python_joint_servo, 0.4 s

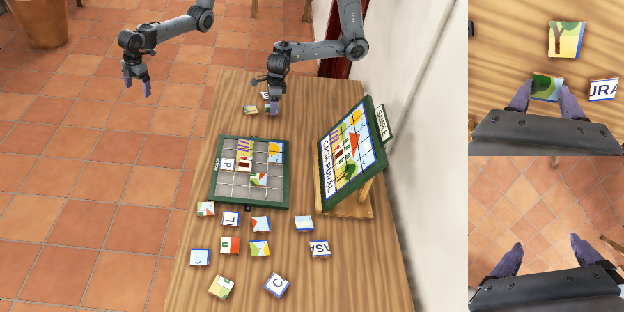R joints 19 1 6 81 -3 -100 -3, 540 -293 945, 0 0 -100, 0 100 0, 94. L joints -16 21 -46 117 67 -92 108, 231 157 877, 0 1 -100, -81 -59 -1, 54. Torso joints 586. Base. Camera 1393 755 1873, -59 -39 -71, -58 81 3
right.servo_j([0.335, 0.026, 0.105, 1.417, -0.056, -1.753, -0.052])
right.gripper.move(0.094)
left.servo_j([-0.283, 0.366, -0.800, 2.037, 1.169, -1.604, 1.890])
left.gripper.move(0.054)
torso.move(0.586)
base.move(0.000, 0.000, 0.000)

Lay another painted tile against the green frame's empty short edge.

left.servo_j([-0.216, 0.468, -0.896, 2.113, 1.156, -1.686, 2.017])
left.gripper.move(0.044)
